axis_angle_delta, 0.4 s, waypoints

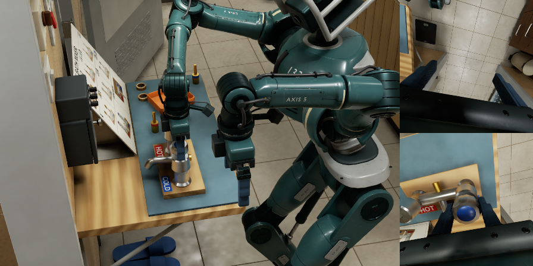R 426 15 142, 1 0 -100, 1 100 0, 47. L 371 467 395, 0 0 -100, 0 100 0, 110. Base. Camera 601 1456 1263, -13 -80 -59, -98 19 -4

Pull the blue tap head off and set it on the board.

right position: 0.0 0.0 0.8; rotation: -0.40 0.70 0.59 0.7; gripper: 3.6
base: 0.0 0.0 0.0
